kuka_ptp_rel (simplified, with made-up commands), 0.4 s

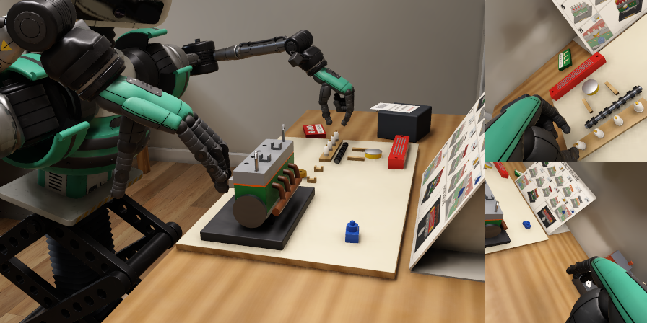R joints 122 93 -76 107 107 -83 -12, 458 -398 1027, 0 1 -100, 87 50 1, 96, tips 15 -12 123, 21 106 124, 4 106 125, -13 107 122, -28 104 102. L joints 139 100 -116 117 77 -65 20, 490 422 879, -1 0 -100, -100 0 1, 12, tips 15 -28 124, 15 -65 125, 6 -43 75, -10 -40 66, -22 -39 60. Torso joints 142. Base. Camera 759 -907 1256, -35 87 -34, 93 36 -6

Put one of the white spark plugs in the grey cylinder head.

L: PTP_REL {A1 -1.60, A2 2.25, A3 -1.14, A4 1.56, A5 -2.53, A6 4.06, A7 0.29}
L: GRIP(11.3)
